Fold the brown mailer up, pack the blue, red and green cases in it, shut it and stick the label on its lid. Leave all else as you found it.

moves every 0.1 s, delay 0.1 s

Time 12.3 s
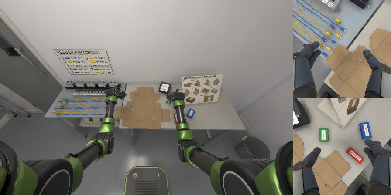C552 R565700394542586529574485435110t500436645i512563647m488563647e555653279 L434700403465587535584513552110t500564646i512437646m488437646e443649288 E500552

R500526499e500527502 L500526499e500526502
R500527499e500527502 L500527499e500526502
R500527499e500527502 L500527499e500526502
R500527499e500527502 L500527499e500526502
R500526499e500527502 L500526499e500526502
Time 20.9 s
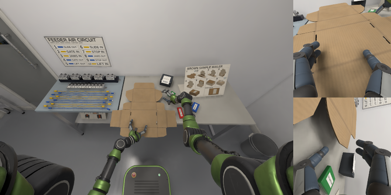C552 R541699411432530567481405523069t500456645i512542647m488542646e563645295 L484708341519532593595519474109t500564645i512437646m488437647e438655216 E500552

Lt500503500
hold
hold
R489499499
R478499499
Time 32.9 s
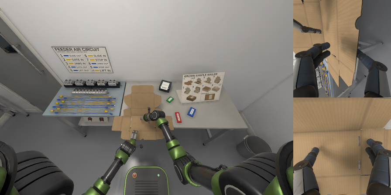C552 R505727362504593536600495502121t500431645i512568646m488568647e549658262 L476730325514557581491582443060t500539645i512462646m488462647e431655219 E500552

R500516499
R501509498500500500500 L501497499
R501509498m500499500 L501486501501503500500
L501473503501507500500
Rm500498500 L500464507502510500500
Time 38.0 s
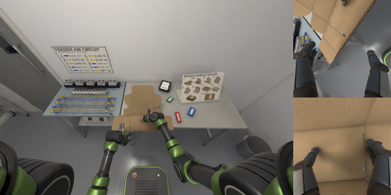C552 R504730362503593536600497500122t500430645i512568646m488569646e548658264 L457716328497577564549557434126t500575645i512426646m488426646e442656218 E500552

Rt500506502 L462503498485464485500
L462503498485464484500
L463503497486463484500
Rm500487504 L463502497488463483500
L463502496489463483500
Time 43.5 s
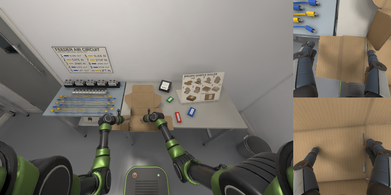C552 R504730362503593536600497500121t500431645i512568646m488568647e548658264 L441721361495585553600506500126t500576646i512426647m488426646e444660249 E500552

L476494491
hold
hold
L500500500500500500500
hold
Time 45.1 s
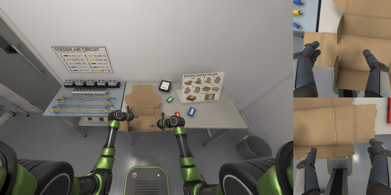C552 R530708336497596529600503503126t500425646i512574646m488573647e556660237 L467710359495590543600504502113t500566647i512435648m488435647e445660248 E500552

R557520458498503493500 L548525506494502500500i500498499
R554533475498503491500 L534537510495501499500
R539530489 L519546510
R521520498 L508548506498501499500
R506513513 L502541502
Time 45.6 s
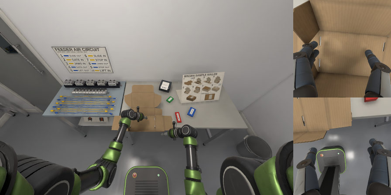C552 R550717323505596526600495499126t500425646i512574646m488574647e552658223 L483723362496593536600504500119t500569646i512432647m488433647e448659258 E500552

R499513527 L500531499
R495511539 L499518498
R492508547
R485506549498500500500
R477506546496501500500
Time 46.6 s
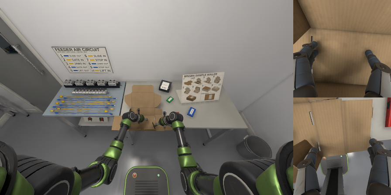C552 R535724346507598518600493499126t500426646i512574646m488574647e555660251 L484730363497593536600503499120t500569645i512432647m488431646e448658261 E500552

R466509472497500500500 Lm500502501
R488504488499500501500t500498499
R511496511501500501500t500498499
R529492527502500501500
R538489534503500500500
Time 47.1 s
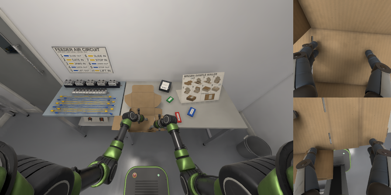C552 R528726343507599515600493499126t500424645i512574646m488574647e554660249 L484730363497593536600503499121t500569645i512432647m488432646e449658262 E500552

R545489530503500500500
R549489524503500500500t500501500
R549489522
R547490525502500499500 Lt500499501
R542490534500500499500 Lm500502502
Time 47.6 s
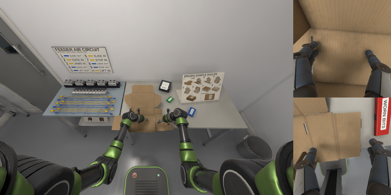C552 R546722354506598519600494499126t500425645i512574646m488574647e555659256 L484730363497593536600503499121t500569645i512432647m488432646e448658261 E500552

R536492541499500499500
R530493547497500499500 Lt500499500
R523494550496500499500 Lm500503501
R515496553496500500500
R507498555496500500500
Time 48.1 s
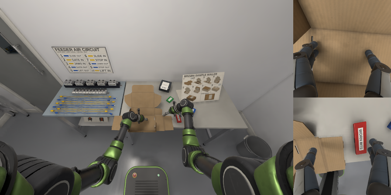C552 R559719371507598516600493499126t500425645i512574646m488574647e559655275 L483730363497593536600503500120t500569645i512432647m488431647e448658261 E500552

R502500556495501500500
R496501553495501499500
R480501537
R465503515499500500500
R465504486504499500500 Lm500504501
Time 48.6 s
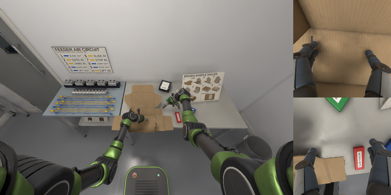C552 R556719391507599510600493499126t500425645i512574646m488574647e561640302 L483730363497593536600503499120t500569645i512432647m488431647e448658261 E500552

R477504464508499500500
R489503449512499500500
R493503443513499500500
R487504444515499500500t500499500 Lm500504501
R477504450517499500500
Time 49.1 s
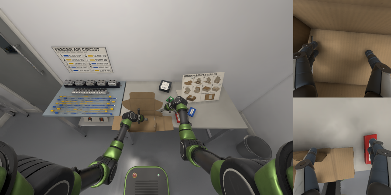C552 R550721376507597523600493499126t500425645i512574646m488574647e557652282 L483730363497593536600503499121t500569645i512432647m488431646e448658261 E500552

R464504463518498500500
R455505477518498500500 Lt500498501
R451508495515498500500t500499500 Lm500505502
R452512510512499500500
R458515524508499500500
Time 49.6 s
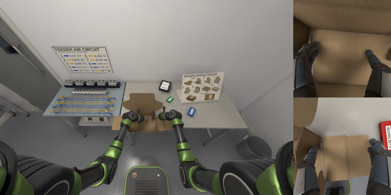C552 R534723366507589545600493499126t500426646i512574646m488574647e554659257 L484730363497593536600503499121t500570645i512432647m488431646e448658262 E500552

R467515530t500498499
R488507514
R509497491501500500500
R525490471501500500500 Lt500498502
R532486464502500500500
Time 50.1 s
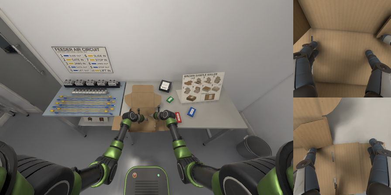C552 R529725369507587550600493499126t500424645i512574646m488574647e553659258 L484730363497593536600503499121t500570645i512432647m488432646e449658261 E500552

R538486467503500500500 Lm500505502
R542487473505500500500t500501500 Lt500497501
R546488478506500500500 Lt500499500i500501500
R545489482506500500500 Lt500497501i500504501
R533492487505500500500 Lt500493502i500506502m500507502
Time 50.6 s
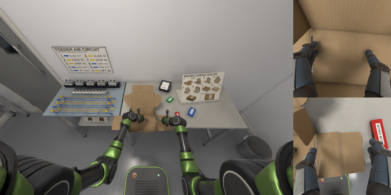C552 R544720359506584554600494499126t500425645i512574646m488574647e555660245 L484730363497593536600503499120t500569646i512433647m488431646e448658262 E500552

Lt500492502i500506502m500508502
R506499498501500499500 Lt500493502i500503501m500507502
Lt500494502m500507502
Lt500495502i500499500m500506502
Lt500496501i500498499
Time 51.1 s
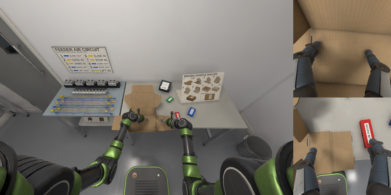C552 R550719357506582557600493499126t500425645i512574646m488574647e554660240 L484730363498593536600503499117t500569646i512438648m488431646e448658262 E500552

Lt500497501
Lt500496501
R500500502 Lt500497501m500505502
Lt500498501i500499500
R500501502 Li500498500m500503501
Lt500499501
Lt500498501m500504501
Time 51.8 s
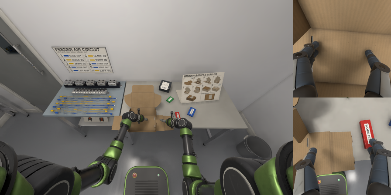C552 R550719357506582557600493499126t500425645i512574646m488574647e554660241 L484730363498593536600503499119t500569646i512435648m488431646e448658262 E500552

Lt500496501i500502500m500505501
Lt500493502i500504501m500507502
R499498501498503504500t500508500i500493500m500493500
R494495503493510512500t500513500i500487500m500488500 Lt500495501i500501500m500506502
R490491506488517521500t500512500i500488500m500489500 Lt500496501i500499500m500505502
R487491509484521527500t500512500i500489500m500490500 Lt500498501i500497500m500504502
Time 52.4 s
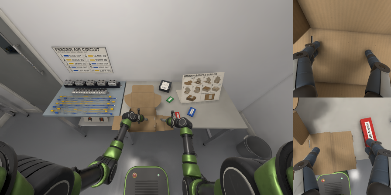C552 R549718358503584554600500493113t500435646i512564647m488564647e555660241 L484730363498593536600503499118t500569646i512438648m488431646e448658262 E500552

R486491510481523529500t500512500i500488500m500489500 Li500497499
R485492510479523529500t500512500i500488500m500489500 Lt500499500m500503501
R484492510478522529500t500512500i500489500m500489500 Lt500497501i500500499m500504502
R484492511477522529500t500512500i500488500m500489500 Lt500495501i500502500m500505501
R484492511477521528500t500510500i500490500m500489500 Lt500496501i500501500m500504501
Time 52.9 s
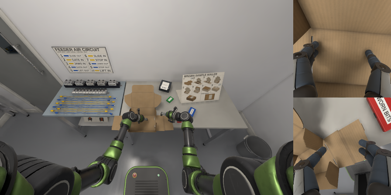C552 R543715361481593531585531458079t500452646i512548647m488549647e556660251 L484730363497593536600503499119t500569646i512435647m488431646e448658261 E500552

R485492512476521528500t500505500i500495500m500496500 Lt500498501i500499500
R484492512475520527500t500503500i500496500m500496500 Li500498500m500503501
R484492512474519527500t500504500
R484492512474518527500t500501500i500498500m500499500
R485492512473518527500m500498500 Lt500499500i500499500m500502501
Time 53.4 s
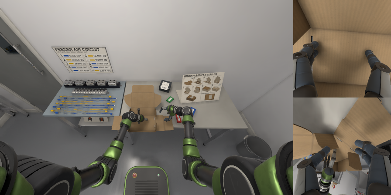C552 R536712365450586508554538425062t500461646i512539647m488541647e558658262 L484730363498593536600503499120t500569646i512434647m488431646e448658261 E500552

R485493512472517528500
R484493511472516528500
R483494510472516528500
R483495508472515528500
R483496507472514528500
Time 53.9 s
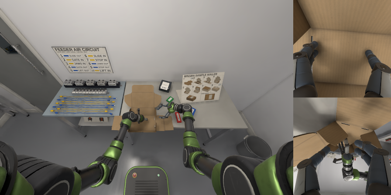C552 R528708369421560494521518404061t500461646i512539647m488539647e560655273 L483730363497593536600503499120t500569645i512433647m488431646e448658261 E500552

R483498505472513528500
R483499504472513528500
R484500503472513528500
R487503501475512525500e502490518
R492511499483508517500e502489517
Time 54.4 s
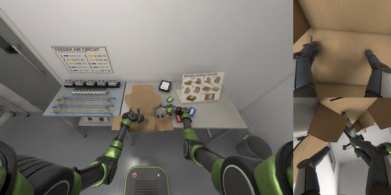C552 R521707371402521494502483402061t500461646i512539647m488539647e562652281 L484730363497593536600503499120t500569645i512433647m488431646e448658261 E500552

R496515495
R498515489496501502500
R499511483498500500500
R499508478498500499500
R499506476498500499500
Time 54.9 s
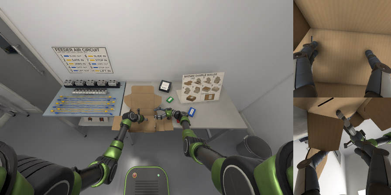C552 R520711368400509497500471404061t500461646i512539647m488539647e562651285 L484731363497593536600503499120t500569645i512433647m488431646e448658261 E500552

R499506475497500499500
R499506477496500500500 L498501495
R499507484495499500500t500496500 L498478490
R499508491494499500500 L499455482
Rt500493500 L500435473t500500501i500499499m500500501
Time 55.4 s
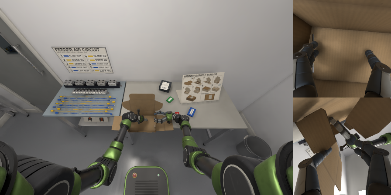C552 R520712360400510497500469405057t500465645i512539647m488539647e561655273 L483728361497593535600504499119t500569645i512433647m488432646e448659260 E500552

L499438459500499500500t500501500m500499500
R500499499500500500500t500489501 L500509503500500500500
Rt500488501
Rt500489501
Lt500499500
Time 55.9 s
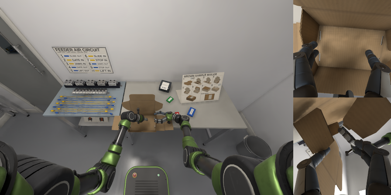C552 R520711360400509497500468405062t500460646i512539647m488539647e561655274 L483721359497593536600504499121t500570646i512432646m488432647e447659255 E500552

hold
L499499498
R499504497 L499497495
R498507496498499499500 L499486480500499500500
R498511495497499499500 L499473463499498499500
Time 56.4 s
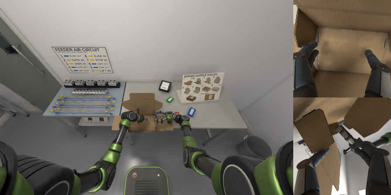C552 R520711360400509497500468405064t500458646i512539647m488539647e561655273 L483722359497593536600504499120t500569646i512432646m488432647e447659256 E500552

R498511494t500496500 L500462448
Rt500494500 L499460441499497499500
R499508496497500499500t500491500 L499471434498496498500
L500487430497495498500
Rt500489500 L500507432496495498500
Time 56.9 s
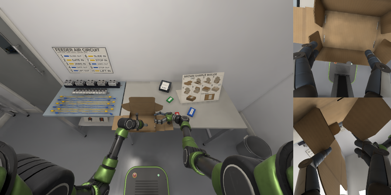C552 R520713359401510497500468405058t500464645i512539647m488539647e561655274 L483709337497594534600502503120t500569646i512432646m488432647e443660238 E500552

Rt500488500 L500522441497496498500
Rt500487500 L499532469
Rt500486499 L499534499
Rt500486499 L500525523
R499507501t500486499 L500514535
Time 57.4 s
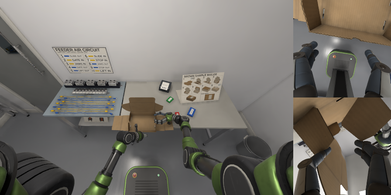C552 R520712360401510497499468405060t500462645i512539647m488539647e561656273 L483719323498595532600500508120t500569646i512432646m488432647e437657225 E500552

R498509500501499500500t500487500 L500505535
R497510499505499499500t500486500 L500501531
R497512497508500499500t500486500 L500500520t500501500
R496513496509500499500t500486500
R496513496509500500500
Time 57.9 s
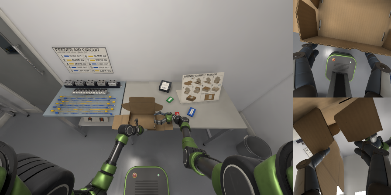C552 R519714359401511498499478402062t500460645i512539647m488539647e561656273 L483720333498595531600500507120t500569646i512432646m488432647e441659233 E500552

R495513496509499500500
R493513497
R491512497t500490501
R489512496t500500501i500499500m500498500
R489512495t500507500i500497500m500495499
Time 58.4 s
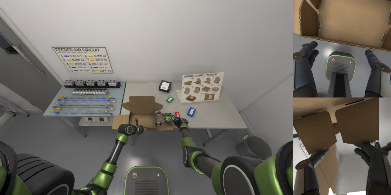C552 R517714359401510499500487401062t500458646i512535647m488539647e560655274 L483720334498595532600500508121t500570646i512432646m488432647e441659233 E500552

R491512495t500511498i500495499m500492498
Ri500499499m500495499 L500500501
Rt500504500i500502500m500499500
R497510493t500499501i500504501m500502501
Rt500498501i500504501m500503501
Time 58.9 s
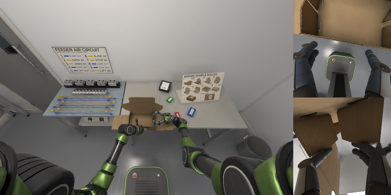C552 R516715359401510499500487401049t500466644i512532646m488533646e560655274 L483720333498595531600500508121t500570646i512432646m488432647e441659233 E500552

Rt500497500i500505500
Rm500502500
Ri500505500m500502500
Rt500497501 L499491498
L498474494
Rt500497501m500501500 L498459500502501500500
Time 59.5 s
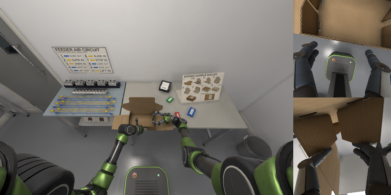C552 R515715359400510499500487401053t500465645i512533646m488536647e560655274 L483720333498595531600500508121t500570646i512432646m488432647e441659233 E500552

L500450514507502501500
Rt500497500 L502451533512502501500
L504455549517501501500
L505459560521500501500
L505461564524500501500
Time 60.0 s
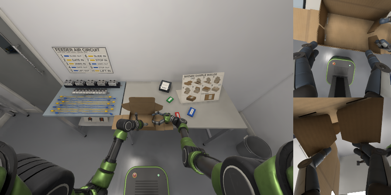C552 R515715359400510499500487401054t500464645i512533646m488537647e560655274 L484702341498591542600500506121t500570646i512432646m488432647e442660235 E500552

L505465564523500501500
Ri500505500m500501500 L504472562518500501500
L503481558512500501500
L502490554507500501500
L501498550
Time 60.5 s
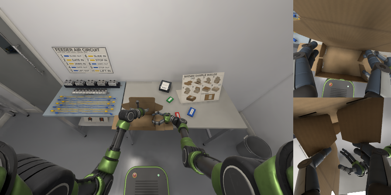C552 R515715359400510499500487401055t500464645i512534646m488538647e560655274 L485688367497576565600500506121t500570646i512432646m488432647e446660249 E500552

L501504548
L500506539
L500504525t500499500
L500501504
L500497482
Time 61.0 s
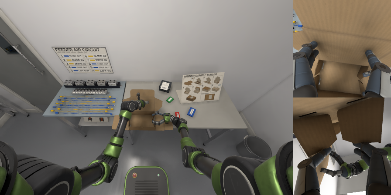C552 R515715359400510499500487401055t500464645i512534646m488538647e560655274 L486689385496574567600500505121t500570645i512432646m488432647e449658264 E500552

L499494467
L499494458
L499494463
hold
L500498489
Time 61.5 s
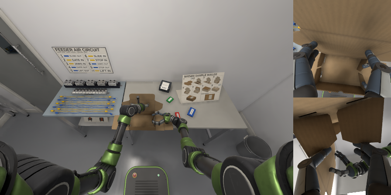C552 R515715359400510499500487401055t500464645i512534646m488538647e560655274 L486687373496574567600500505120t500569646i512432646m488432647e447660252 E500552

hold
hold
hold
L479510490499506503500t500496500i500505500m500504500
L458519480498513507500t500488500i500513500m500512500
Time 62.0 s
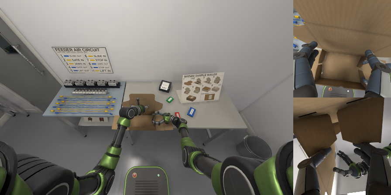C552 R515715359400510499500487401055t500464645i512534646m488538647e560655274 L486686371496574567600500506120t500569646i512432646m488432647e447660251 E500552

L441528472498517510500t500488500i500513500m500512500
L435531471499519511500t500489500i500513500m500511500
L435534470500518510500t500489500i500513501m500512500
L435535470501518510500t500489500i500513500m500512500
L435535470502518510500t500489500i500512500m500512500
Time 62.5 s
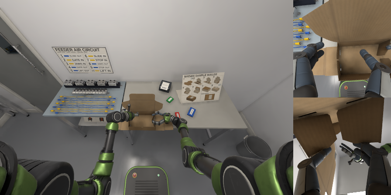C552 R516715359401510499500487401055t500464645i512534646m488538647e560655274 L465696362502575567598512484088t500553646i512450646m488447647e445660242 E500552

L435535470504518509500t500489500i500512500m500512500
L435535469506518508500t500488500i500505500m500512500
L435536468508518506500t500495500i500505500m500505500
L435536467510517505500t500495500i500504500m500505500
L437536468513517504500t500497499
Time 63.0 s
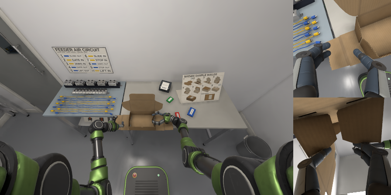C552 R515715359401510499500487401055t500464645i512534646m488538647e560655274 L436712348513569571587526459056t500537646i512464647m488464647e448660238 E500552

L449541472518515505500t500489498i500508499m500508499
L464545479521514506500t500496499i500503499m500503499
L482546491520511507500t500501500i500499500m500499500
L495541504517508507500i500497501
L502528518511505506500t500503501
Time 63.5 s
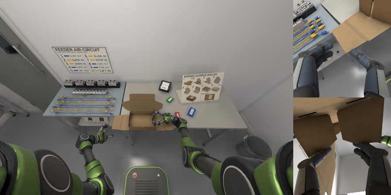C552 R516715359401510499500487401055t500464645i512534646m488538647e560655274 L420727339524552582577541451045t500531645i512469646m488469646e447660243 E500552

L505513526505501502500m500499500
L504492525497496495500
L504477518490491488500
L505469510485487484500
L507468506483484482500
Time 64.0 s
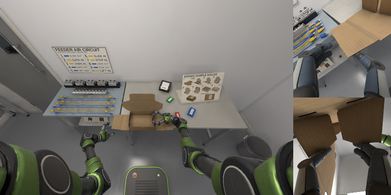C552 R516715359401510499500487401056t500464645i512535646m488538647e560655274 L421731347524547585577543454050t500534646i512467647m488467647e443660247 E500552

L509471504481483482500
L511475503481484482500
L512481502480486482500
L512485502480488480500
L511489502480490479500
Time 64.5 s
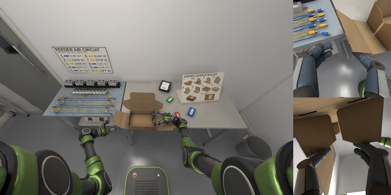C552 R516715359400510499500487401057t500463645i512535646m488538647e560655274 L424719349520565573594508467050t500534646i512467647m488467646e444660246 E500552

L511491502481492478500
L510494502481494477500
L510495502482495476500
R498511494499499499500 L510496502482495476500
L512496502481495476500t500501500
